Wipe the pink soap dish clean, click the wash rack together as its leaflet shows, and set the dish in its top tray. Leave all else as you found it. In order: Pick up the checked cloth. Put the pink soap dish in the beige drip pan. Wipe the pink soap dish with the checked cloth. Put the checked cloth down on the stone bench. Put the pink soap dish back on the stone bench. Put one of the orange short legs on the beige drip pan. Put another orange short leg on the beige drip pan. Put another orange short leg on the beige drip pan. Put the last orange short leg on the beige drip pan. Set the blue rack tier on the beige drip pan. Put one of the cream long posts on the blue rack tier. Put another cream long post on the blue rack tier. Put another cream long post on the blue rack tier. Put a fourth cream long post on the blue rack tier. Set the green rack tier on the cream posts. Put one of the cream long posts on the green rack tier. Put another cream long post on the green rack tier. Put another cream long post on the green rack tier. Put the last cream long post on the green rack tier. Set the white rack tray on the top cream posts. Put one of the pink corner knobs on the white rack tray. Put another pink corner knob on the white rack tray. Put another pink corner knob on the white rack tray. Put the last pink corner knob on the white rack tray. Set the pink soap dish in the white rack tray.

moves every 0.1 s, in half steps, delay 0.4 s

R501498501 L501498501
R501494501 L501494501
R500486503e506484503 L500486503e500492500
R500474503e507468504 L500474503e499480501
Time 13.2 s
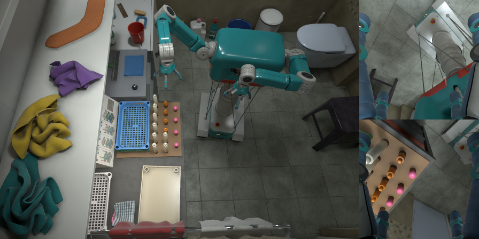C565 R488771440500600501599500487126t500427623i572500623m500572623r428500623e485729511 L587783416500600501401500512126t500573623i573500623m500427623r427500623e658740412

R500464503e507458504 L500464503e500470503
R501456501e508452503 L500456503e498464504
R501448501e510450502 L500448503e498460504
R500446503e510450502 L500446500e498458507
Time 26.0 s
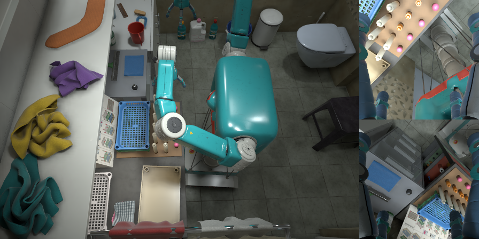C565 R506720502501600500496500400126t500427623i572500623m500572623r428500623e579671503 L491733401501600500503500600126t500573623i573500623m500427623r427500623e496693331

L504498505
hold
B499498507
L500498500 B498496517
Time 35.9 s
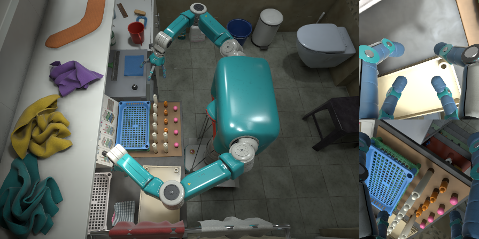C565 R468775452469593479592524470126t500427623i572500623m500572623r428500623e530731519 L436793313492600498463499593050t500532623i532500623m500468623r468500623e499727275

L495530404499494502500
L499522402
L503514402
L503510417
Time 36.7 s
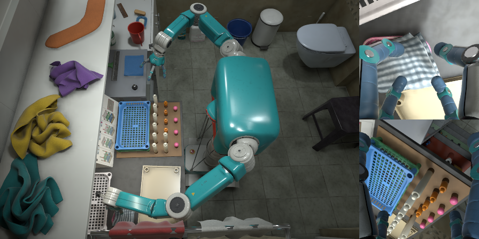C565 R468774452469593479592524470126t500427623i572500623m500572623r428500623e530731519 L431808274490599496454499589050t500532623i532500623m500468623r468500623e506736265

hold
hold
hold
L503494499
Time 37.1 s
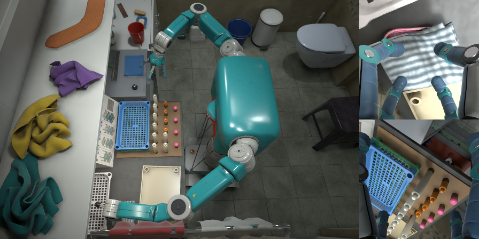C565 R468774452469593479592524470126t500427623i572500623m500572623r428500623e530731519 L432810263490599496455499589050t500532623i532500623m500468623r468500623e507738265

hold
L503494499
hold
L502496501
hold
L507510500501496498500
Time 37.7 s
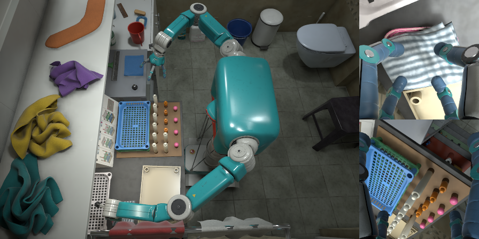C565 R468774452469593479592524470126t500427623i572500623m500572623r428500623e530731519 L432809263490599496455499589050t500532623i532500623m500468623r468500623e507737264

L519532496503490495500
L522546495504490493500
L512548496502494497500
L504540500
L502530501
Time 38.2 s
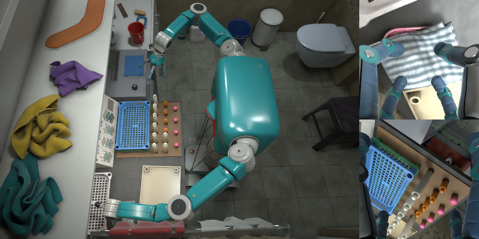C565 R468774452469593479592524470126t500427623i572500623m500572623r428500623e530731519 L432810263491599496454499589050t500532623i532500623m500468623r468500623e507738264

L500520500
L503514499
L503508499
hold
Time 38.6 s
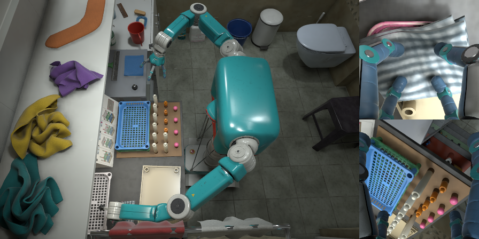C565 R468775452469593479592524470126t500427623i572500623m500572623r428500623e530731519 L435820262494600498449499586050t500532623i532500623m500468623r468500623e507743266

Lr497500501
Lt500502501
Lr496500501
L502504501t500496500i495500500m500504500r504500500
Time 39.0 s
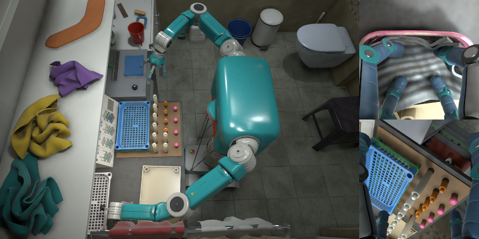C565 R468774452469593479592524470126t500427623i572500623m500572623r428500623e530731519 L435823262493600498449499586048t500531623i532500623m500469623r470500623e506745268

L500506500
L500506500t500495500i495500500m500505500r504500500
L498506499t500496500i495500500m500504500r504500500
L500504500t500496500i495500500m500504500r504500500
L502504501t500496500i495500500m500504500r504500500
Lt500496500i495500500m500504500r504500500
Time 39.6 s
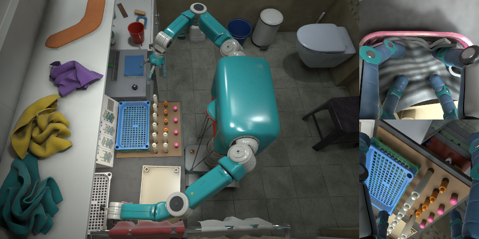C565 R468775452469593479592524470126t500427623i572500623m500572623r428500623e530731519 L434824262494600498449499586042t500527623i529500623m500472623r473500623e506746268

L503502499t500496500i495500500m500504500r504500500
Lt500496501i495500500m500504501r504500501
Lt500495500i494500499m500504500r504500500
Lt500495500i494500500m500505500r504500500
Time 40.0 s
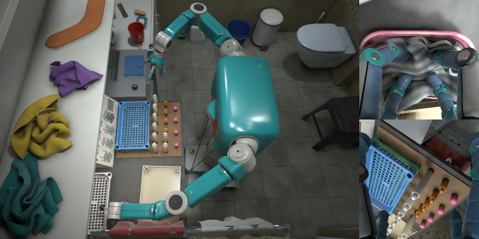C565 R468774452469593479592524470126t500427623i572500623m500572623r428500623e530731519 L434825262493600497449499586032t500523623i524500623m500477623r478500623e505746270

Lt500494500i494500500m500506500r505500500
Lt500495500i495500500
Lt500494499i494500499m500506499r505500500
Lt500493499i493500499m500507499r506500499
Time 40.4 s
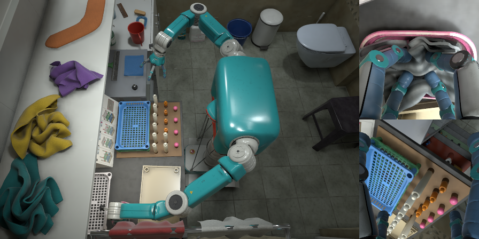C565 R468774452469593479592524470126t500427623i572500623m500572623r428500623e530731519 L434825262493600497449499586024t500518624i520500623m500480624r481500623e505746270

Lt500493499i493500499m500507499r507500499
Lt500494499i493500499m500507499r507500499
Lt500499499i493500499m500503499r507500499
Li497500499r508500499
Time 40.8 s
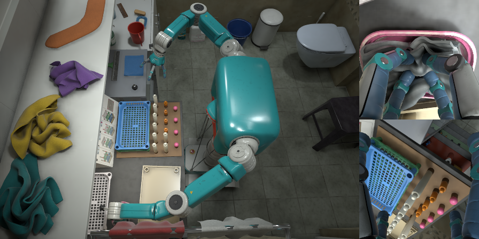C565 R468774452469593479592524470126t500427623i572500623m500572623r428500623e530731519 L434824262493600497449499586016t500513624i516500624m500484624r484500624e505746270

Lt500487493i483500490m500518490r517500490
Lt500474483i467500474m500535474r533500473
Lt500466471i458500455m500544455r542500454
Lt500466470i458500455m500542455r542500454
